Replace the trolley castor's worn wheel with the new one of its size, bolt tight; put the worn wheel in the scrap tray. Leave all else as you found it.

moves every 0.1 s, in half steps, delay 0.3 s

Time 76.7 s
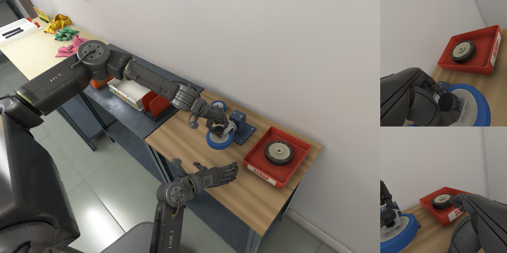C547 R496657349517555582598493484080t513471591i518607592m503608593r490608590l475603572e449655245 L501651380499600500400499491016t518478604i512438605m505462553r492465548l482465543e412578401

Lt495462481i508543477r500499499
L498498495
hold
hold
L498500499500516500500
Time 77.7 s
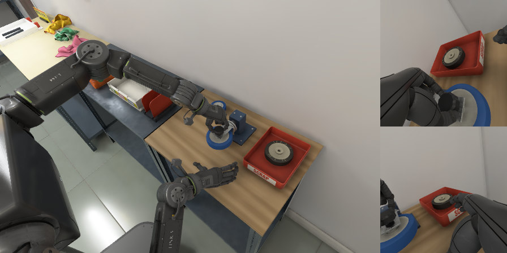C547 R496657349517555582598493484080t513471591i518607592m503608593r490608590l475603572e449655245 L501651380500600500400500507016t518478604i512438605m505462553r492464547l482465543e411579402

L498498495500542500500
Lt492463480i508544476
L497500501
Lt490463480
hold
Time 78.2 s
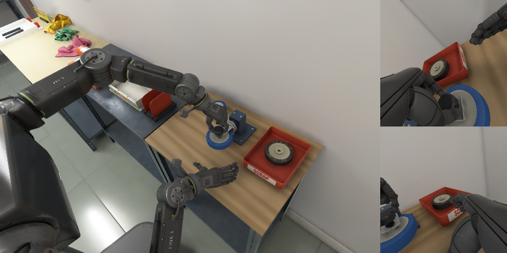C547 R496657348517555582598493484080t513471591i518607592m503608593r490608590l475603572e449655245 L501651380500600500407500537015t520478604i512438604m505462553r492464547l482465543e410586403

hold
L499500502500500500500
hold
hold
Lt492464481i507543476
Lt495466483i507540480
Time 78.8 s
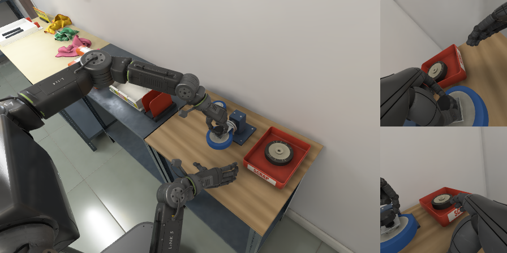C547 R496657348517554582598493484080t513471591i518607592m503608593r490608590l475603572e449655245 L501651379500600500408500538014t517477604i512439604m505462553r492464547l482465543e410587403

R498496499 Lt495484495i503520495
R498494499 Lt500501500i499500500
R496490498 Li500498500
R495488497 Lt499500500i500498500
R493486496 Lt498501500i500498500
R493484496 Lt498502500i500496500
R496484495 L497484501t495513500i500489501m500501504r500501503l500501501
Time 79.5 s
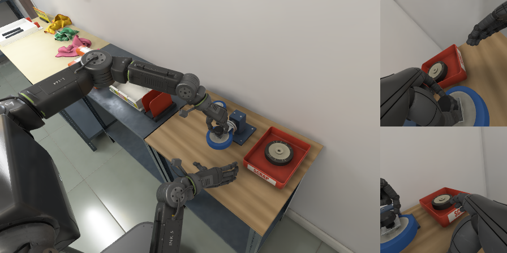C547 R496656348517555582598493484080t513471591i518607592m503608593r490608590l475603572e449655245 L501651379500600500408500538018t519480604i512437605m505462553r492464547l482465543e410587403

R496484495 L498464504t494520500i500486501m500500505l500501504
R496486495 L491442504499498493500t495514500i500491500m500500506r500502506
R493486496 L481428506498492486500t498506500i501498500m500500505
R493486496 L469434508498486474500t499500500i500502500m500501504r500500503l500500501
R493486496 L461446514495482466500t500499500i500502500r500500502l500500501e428456543
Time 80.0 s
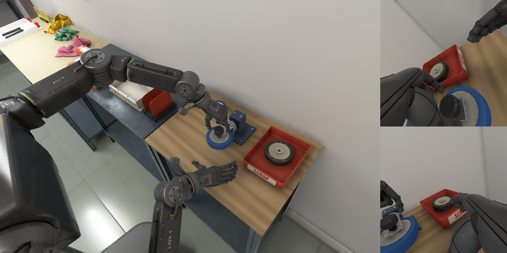C547 R495653348517555582598493484080t513471591i518607592m503608593r490608590l475603572e449655245 L501647380501600500408501538042t513497604i512423606m505463558r492466551l482466546e409585404

R495486497 L455460513494480461500i500501500m500500502r500500502l500500501e420472544
R497488496 L452468511491480457500l500500501e417496542
R497490496 L452470506491480457500r500500501l500500501e410540543
R497490496 L453472505489480456500l501501502
R495488497 L453470507492480455500
